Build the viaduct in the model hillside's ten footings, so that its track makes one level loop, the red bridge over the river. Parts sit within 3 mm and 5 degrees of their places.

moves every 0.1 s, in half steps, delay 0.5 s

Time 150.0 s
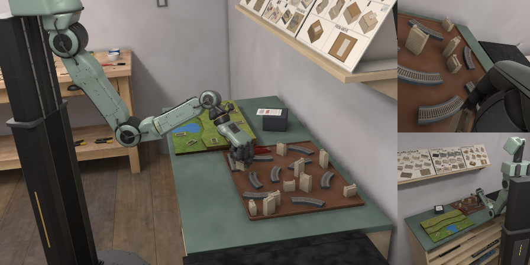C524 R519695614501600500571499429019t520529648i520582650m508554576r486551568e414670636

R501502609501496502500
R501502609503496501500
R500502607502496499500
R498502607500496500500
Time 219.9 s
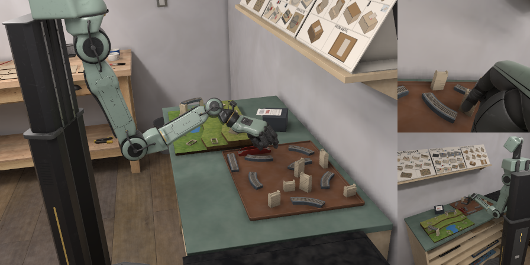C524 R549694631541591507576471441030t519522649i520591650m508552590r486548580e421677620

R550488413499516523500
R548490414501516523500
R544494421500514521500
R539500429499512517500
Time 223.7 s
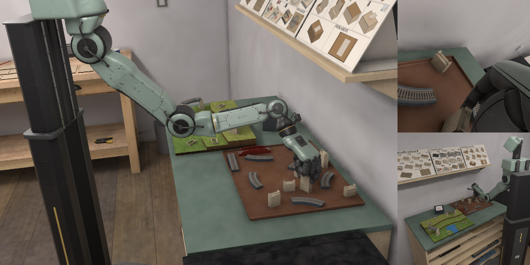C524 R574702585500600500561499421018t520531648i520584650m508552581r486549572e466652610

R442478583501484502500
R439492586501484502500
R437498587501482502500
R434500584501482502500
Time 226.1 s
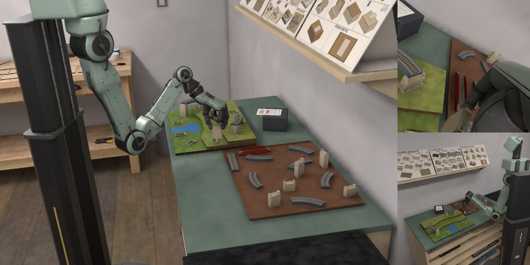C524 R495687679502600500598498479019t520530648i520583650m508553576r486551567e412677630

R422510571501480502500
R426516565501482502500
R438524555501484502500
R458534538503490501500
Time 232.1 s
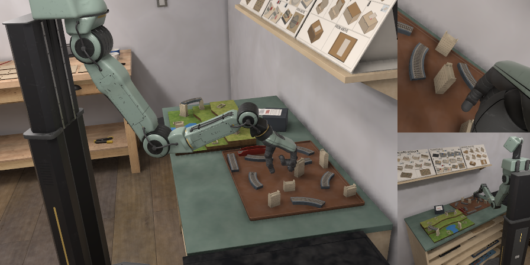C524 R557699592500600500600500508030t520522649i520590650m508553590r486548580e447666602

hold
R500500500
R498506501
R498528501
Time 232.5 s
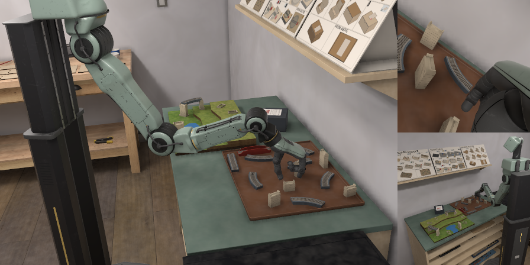C524 R560700587500600499600500507030t520522649i520590650m508553590r486548580e450664600

R498548501
R500542500502502499500
R502526499
R500512500
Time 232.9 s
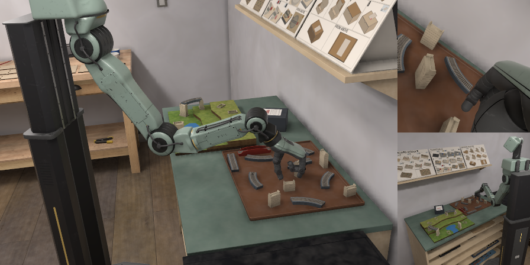C524 R560701587500600500600500507030t520522649i520590650m508553590r486548580e450664600

hold
hold
hold
Rt500502500
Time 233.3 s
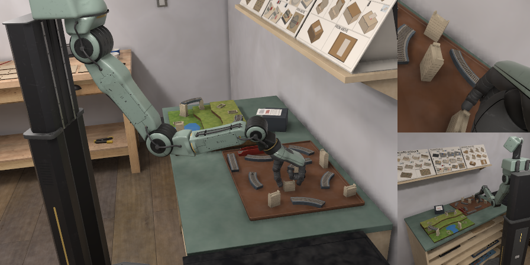C524 R560709587500600501600500507030t520522649i520590650m508553590r486548580e448665600

Rt500505500i500496500
hold
Rt500504500i500496500
Rt500504500i500496500
Rt500504500i500496500
Rt500504500i500496500
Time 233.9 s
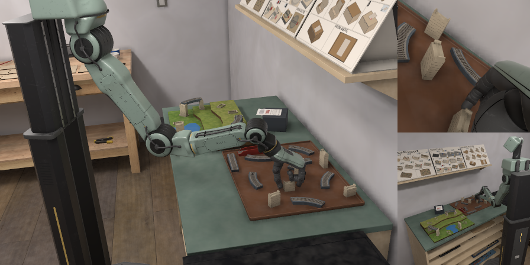C524 R560710587500600500600500506029t520523649i520590650m508553590r486548580e448665600

Rt500501500i500499500
Rt500506499i500494499m500500498r500500498
Rt500511498i501490498m500499496r500500496
Rt501512497i502488497
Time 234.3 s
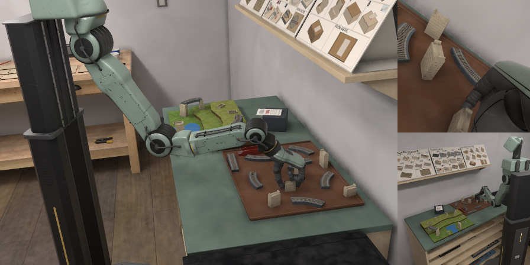C524 R560710587500600500600500506021t520528649i520585650m508553590r486548580e448665600

Rt501513497i502487497m500500496r500500496
Rm500500496r500500497
Rm500500496r500500497
Rm500500496r500501497
R500496500
R501472502m500500496r500501497
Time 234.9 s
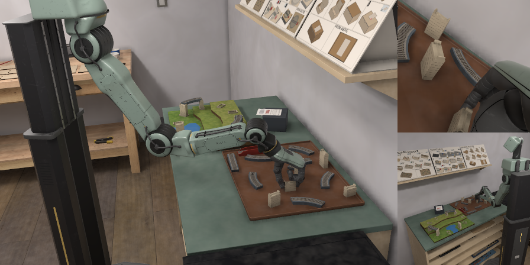C524 R560710587500600500600500506018t520530649i520583650m508552586r486548576e448665600

R499446504
R498424515m500501497r500501497
R497414530
R494418554
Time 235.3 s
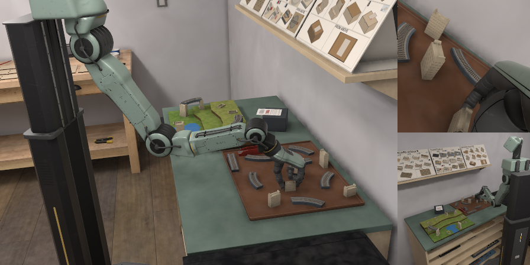C524 R560709587500600500600500506018t520530649i520583650m508552581r486549572e448665600

R490436574m500501499r500501499
R487456592498498501500
R485476601
R485490605
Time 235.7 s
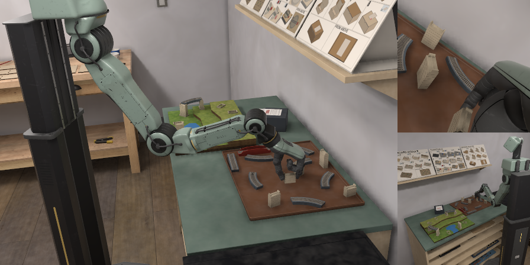C524 R560696590501600500600499506018t520530649i520583650m508553577r486550568e450664601

R485496605
R484498603
R482502604
R480502605503498501500
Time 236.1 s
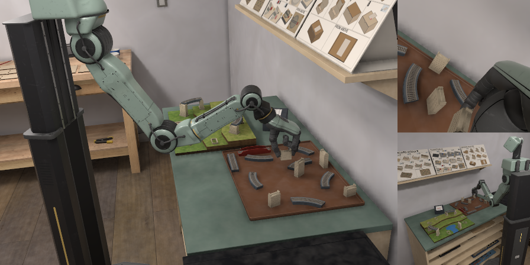C524 R558684607501600499600499507019t520530649i520583650m508554576r486551567e450665609

R480500605
R480500603
R480500603
R478500603500498500500
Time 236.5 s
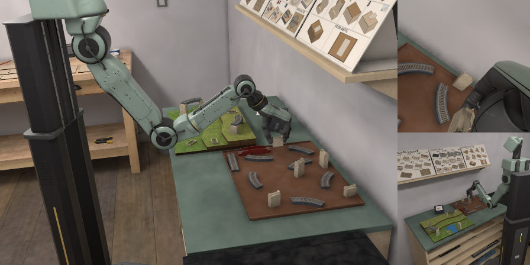C524 R554683630501600499600499507019t520530649i520583650m508554576r486551567e448666619

R478500605
R478500603
R477498601
R477498601502498499500
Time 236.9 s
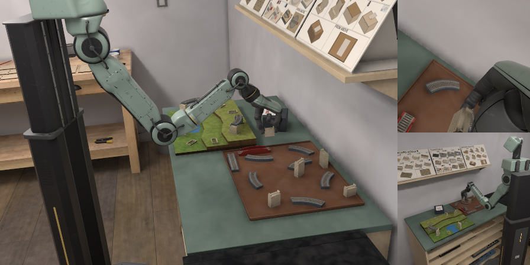C524 R549683654500600500600500508019t520530649i520583650m508554576r486551567e446666628

R475500602
R473500603
R473500603
R473500601
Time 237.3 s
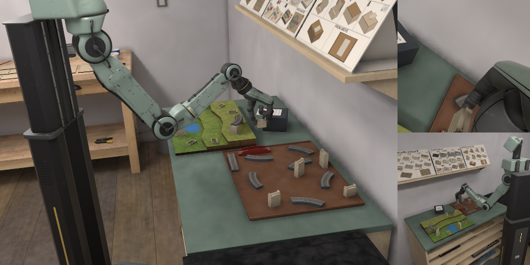C524 R544683677500600499600500508019t520530649i520583650m508554576r486551567e445664638

R471500601
R471498601
R471498601
R471500601500498500500
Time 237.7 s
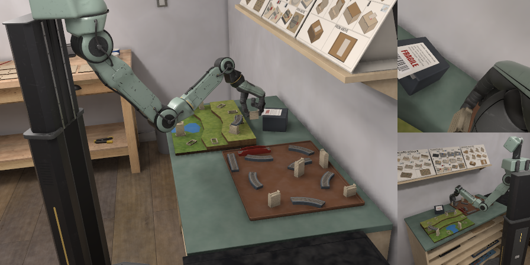C524 R539683700500600500600500509019t520530649i520583650m508554576r486551567e445660649

R468502600
R468508598
R469518596
R471532582501498497500
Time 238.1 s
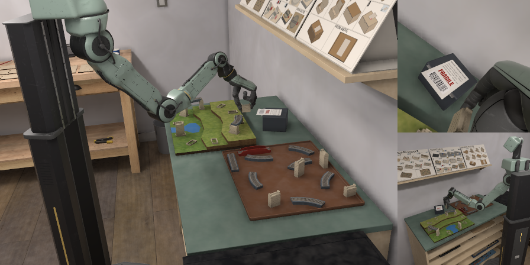C524 R532683723500600500600500509019t520530649i520583650m508554576r486551567e444654661

R479544565
R487548540
R495544516
R499528503
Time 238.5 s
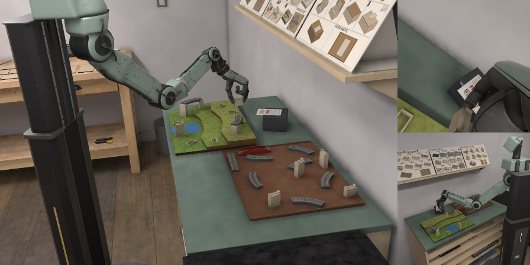C524 R525685746500600499600500510019t520530649i520583650m508554576r486551567e443644674

R500508500
hold
hold
R501508497503500501500
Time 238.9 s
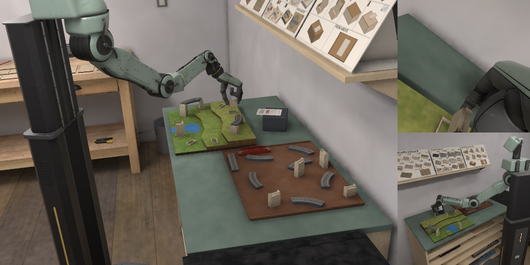C524 R521694758501600499599499511019t520530649i520583650m508554576r486551567e442639680

R501518497
R501520497501502502500
R499514498
hold
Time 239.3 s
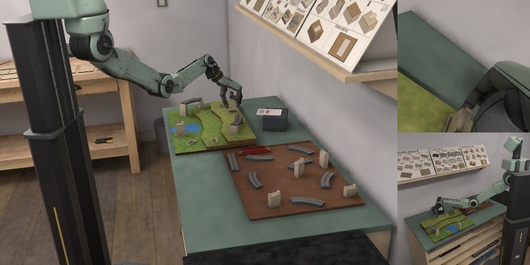C524 R521697759501600500599499511019t520530649i520583650m508554576r486551567e442640680

R500502500
hold
R501500497
Rt502513497
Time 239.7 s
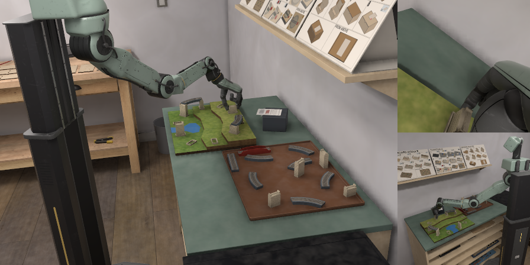C524 R521700758500600500600500510019t520530649i520583650m508554576r486551567e443640680

Rt502510498i501491498
R500502500t500503500i500497500
R500504500t499500500i500501500
Rt500499500
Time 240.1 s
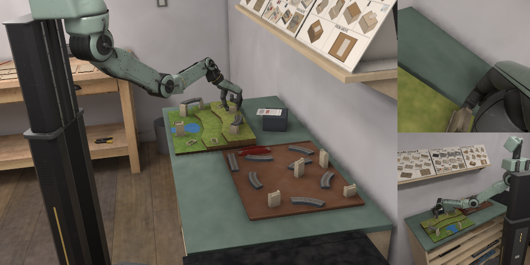C524 R521700758500600500600500510019t520530649i520583650m508554576r486551567e443640680

Ri500501500
R500500500t500499500i500501500
R500496500t500497500i500503500
R500492500t500493500i500505500m500499504r500499504
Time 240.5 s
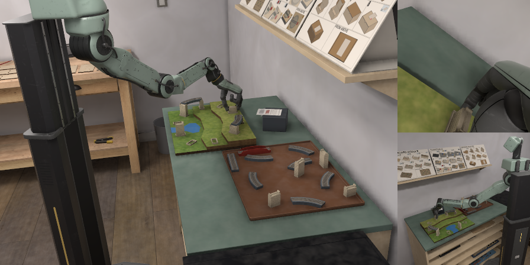C524 R521700758500600501600500510020t520529649i520584650m508554576r486551567e443640680

R500486500m500499507r500499506
R499468498t500496500m500500507r500499506
R503448491t500499500m500500507r500499507
R514442464499500498500m500500506r500499506
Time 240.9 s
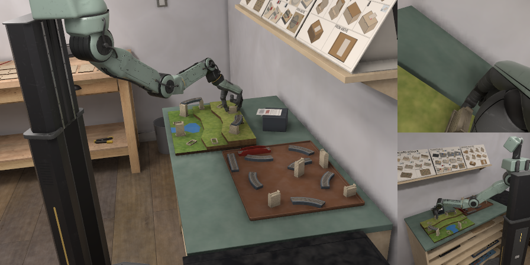C524 R521701758500600500600500510023t520528649i520585650m508554576r486551567e443640680

R526446435499500496500m500499505r500499505
R536462415501498496500
R542480407501498496500
R543496403499500496500
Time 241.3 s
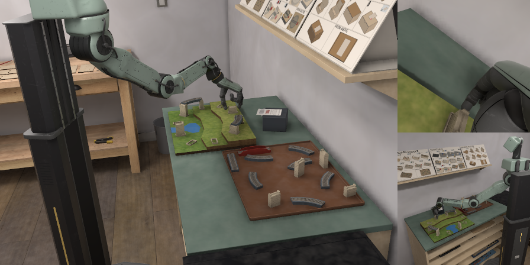C524 R521695758500600501600500510031t520522649i520590650m508553583r486550573e442640679

R545502404499500496500m500500501
R546506406501500496500
R547506403501500496500
R547506403499498496500
